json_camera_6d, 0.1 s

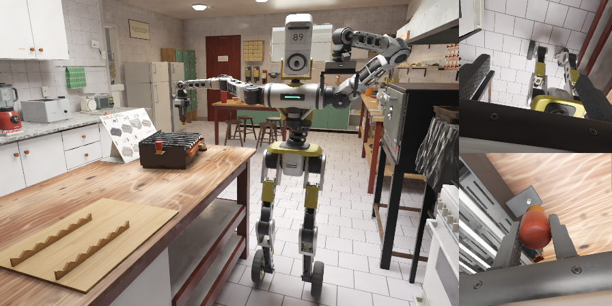R -300 -226 1983, 1 97 26, 44 -24 87, 34. L 426 -234 1201, 1 96 27, -93 -9 35, 110. Base. Camera 527, -1 -96 -27
{"right": {"position": [-0.300, -0.226, 1.983], "rotation": [-0.899, -0.108, 0.425, 0.439, -0.236, 0.867], "gripper": 0.034}, "left": {"position": [0.426, -0.234, 1.201], "rotation": [-0.357, 0.252, -0.899, -0.934, -0.090, 0.346], "gripper": 0.110}, "base": [0.000, 0.000, 0.000]}

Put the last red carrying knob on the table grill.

{"right": {"position": [-0.303, -0.215, 1.981], "rotation": [-0.899, -0.115, 0.423, 0.438, -0.241, 0.866], "gripper": 0.024}, "left": {"position": [0.426, -0.234, 1.201], "rotation": [-0.358, 0.252, -0.899, -0.934, -0.090, 0.346], "gripper": 0.110}, "base": [0.000, 0.000, 0.000]}
